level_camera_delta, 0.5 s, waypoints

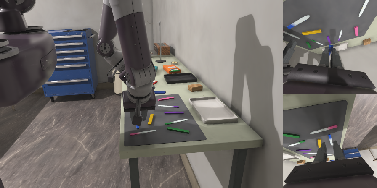R -26 334 618, -7 84 53, -99 -1 -13, 25. L 20 285 736, 68 73 -7, 37 -26 89, 12. Base. Camera 385, -2 38 93, 100 5 0

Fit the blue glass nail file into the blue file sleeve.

R500500500 L526469475512514486488 B500500500
